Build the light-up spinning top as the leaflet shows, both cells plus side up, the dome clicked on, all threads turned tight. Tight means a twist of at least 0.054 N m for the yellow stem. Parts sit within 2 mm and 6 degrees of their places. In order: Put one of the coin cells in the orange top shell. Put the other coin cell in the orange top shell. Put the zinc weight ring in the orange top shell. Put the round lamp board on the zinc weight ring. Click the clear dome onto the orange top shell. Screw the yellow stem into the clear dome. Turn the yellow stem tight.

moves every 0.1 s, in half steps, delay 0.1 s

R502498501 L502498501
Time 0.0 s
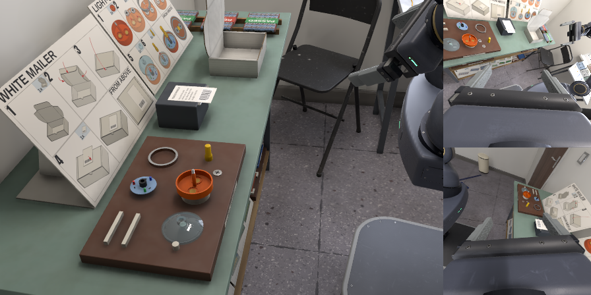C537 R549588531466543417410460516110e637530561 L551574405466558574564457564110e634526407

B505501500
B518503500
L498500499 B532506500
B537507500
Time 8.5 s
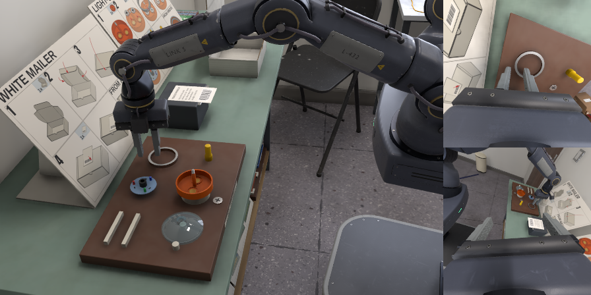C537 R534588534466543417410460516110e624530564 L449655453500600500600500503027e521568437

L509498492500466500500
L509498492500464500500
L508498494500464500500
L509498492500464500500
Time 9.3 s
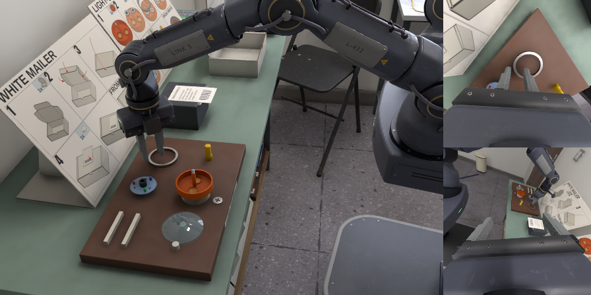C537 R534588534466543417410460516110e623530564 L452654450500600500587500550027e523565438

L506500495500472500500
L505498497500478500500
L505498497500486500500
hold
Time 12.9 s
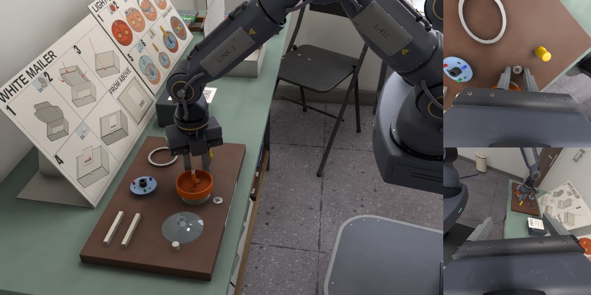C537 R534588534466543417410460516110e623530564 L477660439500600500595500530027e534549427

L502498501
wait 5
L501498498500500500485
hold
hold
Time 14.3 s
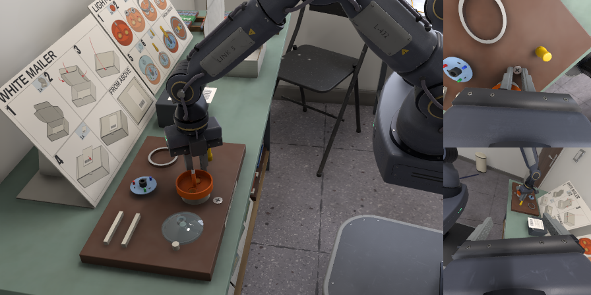C537 R534588534466543417410460516110e623530564 L477660438500600500595500530019e534549427

L502450499
L503432497
L501432490500508500500
L501448475500520500500
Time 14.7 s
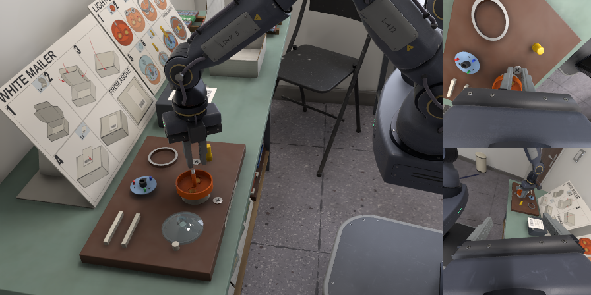C537 R534588534466543417410460516110e623530564 L477648438500600500596500529018e540543426

L502474461501530498500
L503494455501532498500
L502506459500530500500
L502510465500528500500
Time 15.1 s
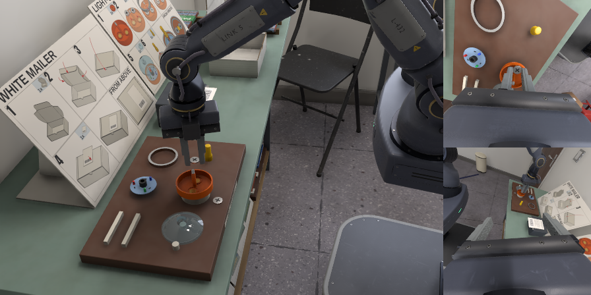C537 R534588534466543417410460516110e623530564 L477645430500600500600500508018e541543421

L502514473500520500500
L502518486500510500500
L503516497
L502508501
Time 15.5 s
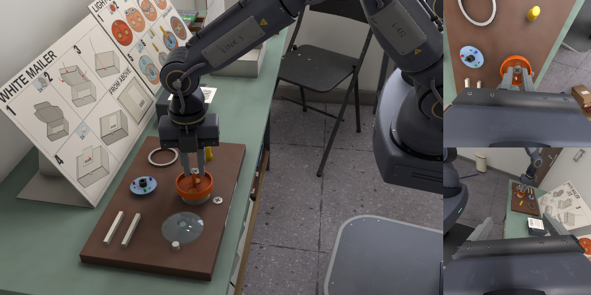C537 R534588534466543417410460516110e623530564 L477649426501600500600499498018e540544419

L502502501
hold
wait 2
L502500501
L504504499
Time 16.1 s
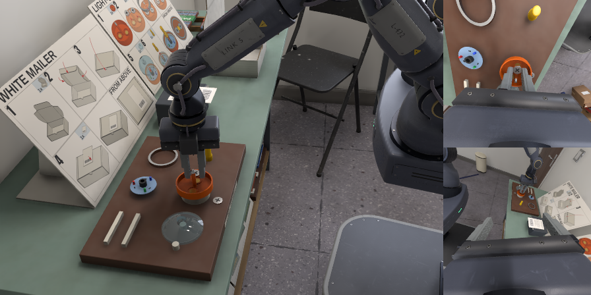C537 R534588534466543417410460516110e623530564 L477649426500600500600500498018e540544419

L504508499499500502500
L502510499
L502512501
L502512501
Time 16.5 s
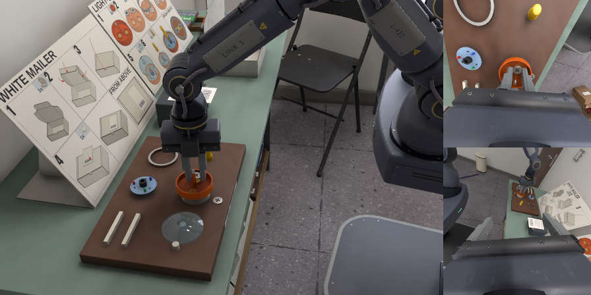C537 R534588534466543417410460516110e623530564 L477651426500600500600500498018e539544419

L502510501
L502508501
L502508499
hold
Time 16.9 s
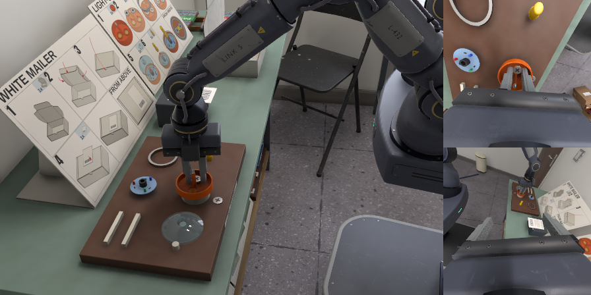C537 R534588534466543417410460516110e623530564 L477654426500600500600500498018e538546419

L502498501
hold
hold
L502498499
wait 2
L502498501500500500510
L502498501500500500504
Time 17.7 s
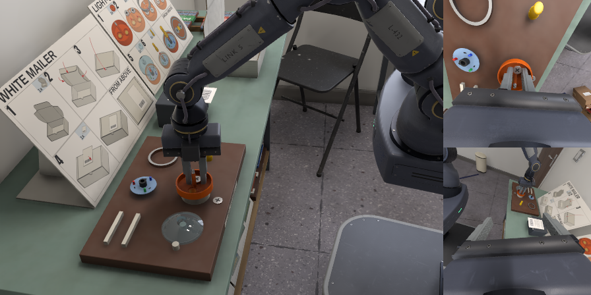C537 R534588534466543417410460516110e623530564 L477653426500600500600500498018e538546419

hold
hold
hold
hold
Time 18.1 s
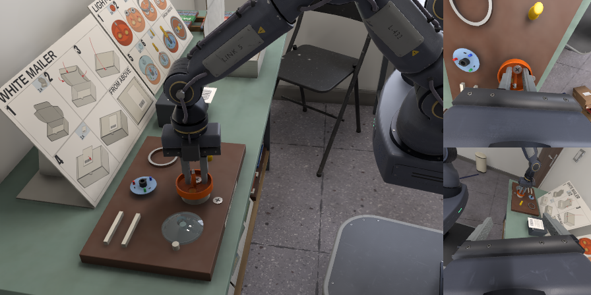C537 R534588534466543417410460516110e623530564 L477653426500600500600500498022e538546419

L502492499
L502472499
L502446501
L502422501
L503420497500494500500
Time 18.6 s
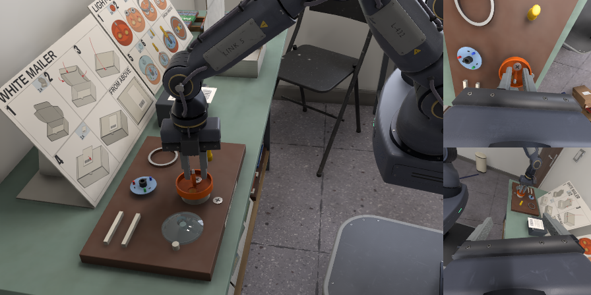C537 R534588534466543417410460516110e623530564 L477646426500600500600500498022e542542419

L509452492500480500500
L514484490500466500500
L516506488500460500500
L514508488500458500500
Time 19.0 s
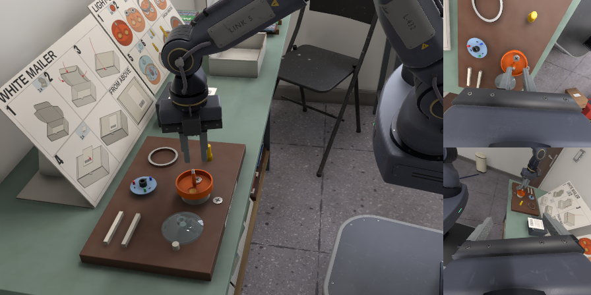C537 R534588534466543417410460516110e623530564 L479638425500600500599500515022e546539419

L516510488500458500500
L516510488500460500500
L516508488500460500500
L516508488500460500500
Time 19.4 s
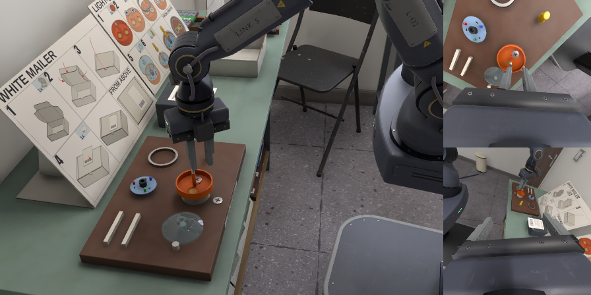C537 R534588534466543417410460516110e623530564 L481640423500600500592500540022e547538420

L514508488500458500500
L514510488500458500500
L516508488500460500500
L516508488500460500500
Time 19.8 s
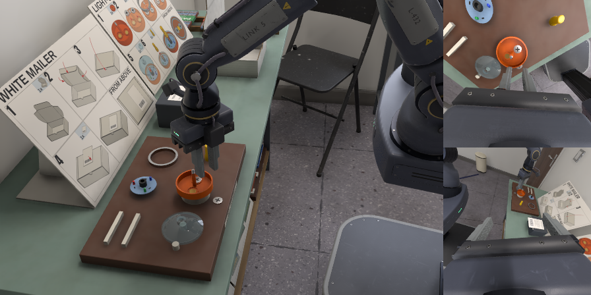C537 R534588534466543417410460516110e623530564 L484643420500600500574500567022e548537421

L517510486500460500500
L514518488500464500500
L511538493500476500500
L505550497500488500500e475520499
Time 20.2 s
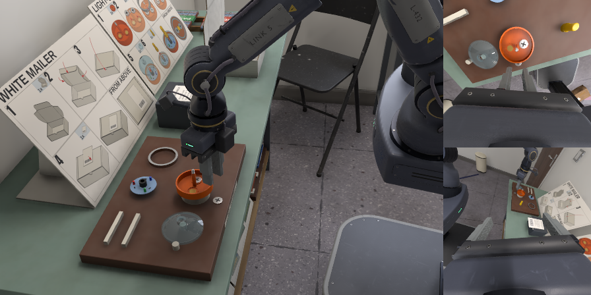C537 R534588534466543417410460516110e623530564 L487645418500600500556500583022e548537421

L502546499
L502530499
L502514501
L502504501
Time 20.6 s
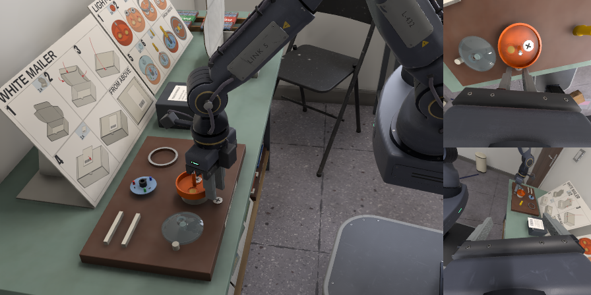C537 R534588534466543417410460516110e623530564 L487654417500600500551500586022e543541421

hold
hold
hold
L503502503499494502504
L503508505499488502500
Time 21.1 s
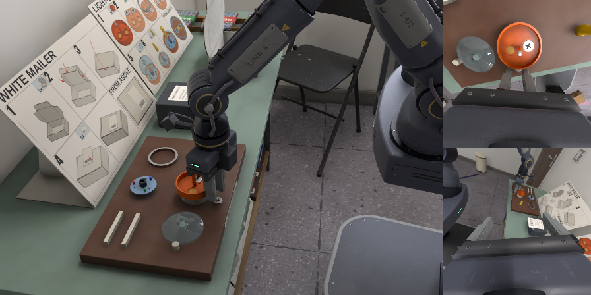C537 R534588534466543417410460516110e623530564 L487655417500600500551500586022e543541421

L503516505500488500500
L501520502500492500500
L502518501
L502514501
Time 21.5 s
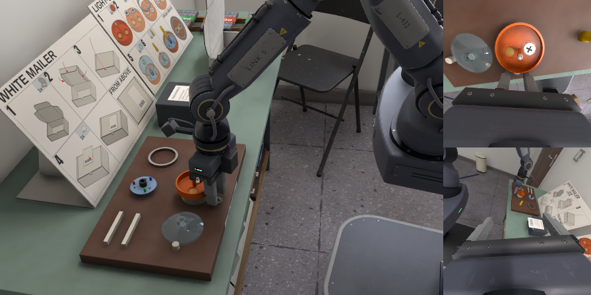C537 R534588534466543417410460516110e623530564 L487658418500600500545500590026e541542423

L502508501
L502504501
hold
hold
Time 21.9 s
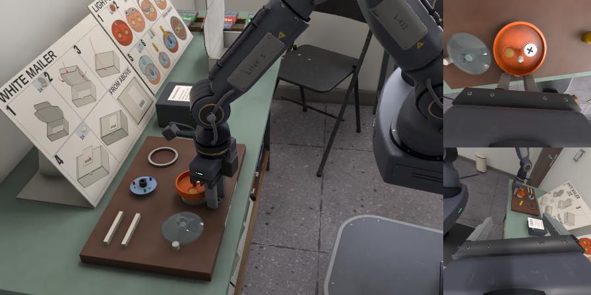C537 R534588534466543417410460516110e623530564 L487660418500600500544500590026e540543423

hold
L502498501500500500485
hold
hold
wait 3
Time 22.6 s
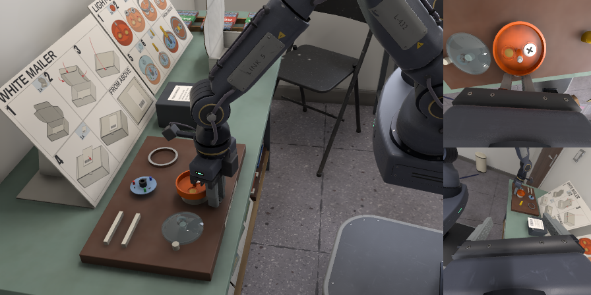C537 R534588534466543417410460516110e623530564 L487660418500600500544500590018e540543423

L502486499
L502464499500500500504
L500440500
L500422500500502500500
L498424501500512500500
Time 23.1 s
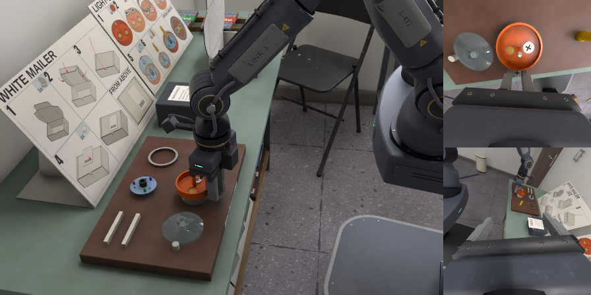C537 R534588534466543417410460516110e623530564 L487652418500600500545500590018e546538422

L494446500500526500500
L489474501500536500500
L489490501500538500500
L489498501500540500500
